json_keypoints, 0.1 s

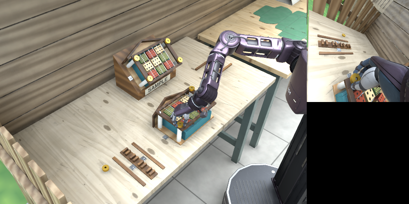R 584 25 121, 0 0 -100, 99 -16 -1, 20, tips 9 23 107, 21 55 105, 2 56 105, -8 34 55, -18 33 50. Base. Camera 719 924 1076, -1 -74 -67, -100 2 0
{"arm": {"points": [584.5, 24.1, 240.5, 564.3, 27.9, 120.6, 603.6, 21.4, 120.4], "thumb": [9.1, 23.2, 106.5], "index": [20.9, 54.9, 104.7], "middle": [2.2, 56.3, 104.5], "ring": [-8.2, 33.9, 55.5], "little": [-18.3, 32.8, 50.1]}, "base": [0.0, 0.0, 0.000]}

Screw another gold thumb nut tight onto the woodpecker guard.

{"arm": {"points": [584.7, 22.9, 240.8, 572.2, 26.5, 120.9, 596.0, 20.6, 120.8], "thumb": [23.1, 49.2, 98.5], "index": [18.2, 44.0, 101.0], "middle": [3.2, 43.6, 99.3], "ring": [-8.1, 33.8, 55.0], "little": [-18.1, 32.7, 49.4]}, "base": [0.1, -0.2, -0.001]}
